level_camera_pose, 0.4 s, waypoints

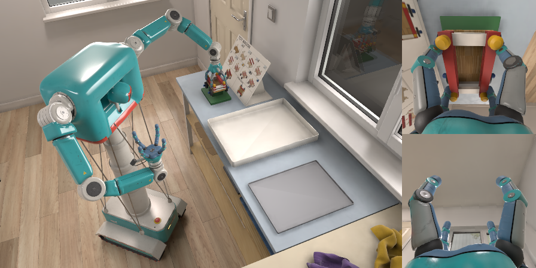R -263 840 899, 0 -100 0, 93 -1 -38, 120, tips 0 -67 123, 66 0 124, 0 66 123, -67 0 123. L 22 1087 1657, 0 100 2, -42 2 -91, 112, tips 0 63 124, 62 0 124, 0 -62 124, -62 0 124. Base. Camera 1203, -4 68 73, 100 6 0
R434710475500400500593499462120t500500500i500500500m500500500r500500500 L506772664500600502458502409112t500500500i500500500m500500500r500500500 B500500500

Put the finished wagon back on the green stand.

Rm500501500 L505774665500600500458500409097t500488502i478507501m498519502r523507501
